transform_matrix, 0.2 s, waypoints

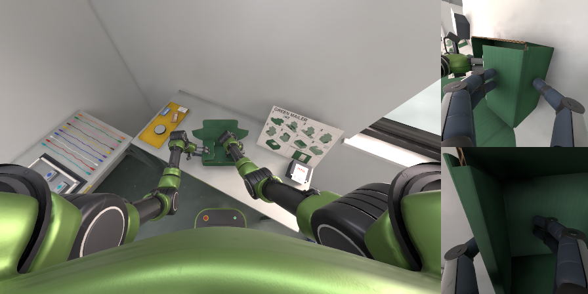R 532 -98 18, 0 3 -100, -1 100 3, 60, tips 0 -39 145, 12 38 147, -12 38 147. L 514 105 85, 0 -74 -67, 0 67 -74, 62, tips 0 40 146, 12 -38 147, -12 -39 147. Base. Head 0 62. Camera 95 0 964, 47 0 -88, 0 -100 0
right matrix: -1.000 -0.010 0.002 0.532 -0.010 0.999 0.035 -0.098 -0.003 0.035 -0.999 0.018; gripper: 0.060; thumb: 0.000 -0.039 0.145; index: 0.012 0.038 0.147; middle: -0.012 0.038 0.147
left matrix: -1.000 0.002 -0.003 0.514 0.003 0.668 -0.744 0.105 0.001 -0.744 -0.668 0.085; gripper: 0.062; thumb: 0.000 0.040 0.146; index: 0.012 -0.038 0.147; middle: -0.012 -0.039 0.147
base: 0.000 0.000 0.000
head: -0.004 1.083

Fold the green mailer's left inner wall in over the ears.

right matrix: -1.000 -0.006 0.000 0.529 -0.006 1.000 0.008 -0.100 0.000 0.008 -1.000 0.009; gripper: 0.065; thumb: 0.000 -0.039 0.146; index: 0.012 0.050 0.148; middle: -0.012 0.034 0.147
left matrix: -1.000 0.001 -0.003 0.515 0.003 0.693 -0.721 0.098 0.002 -0.721 -0.693 0.085; gripper: 0.060; thumb: 0.000 0.038 0.146; middle: -0.012 -0.038 0.146
